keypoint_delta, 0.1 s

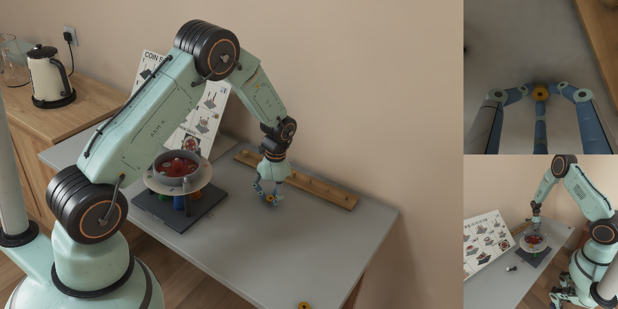R 129 825 908, -1 100 0, 98 1 -17, 28, tips 0 -21 147, 20 11 147, -20 11 147. Base. Camera 847, 1 59 80, 100 -1 0

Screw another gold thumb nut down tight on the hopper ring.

R500503500519500498481499504t500504500i494497500m503499500 B500500500
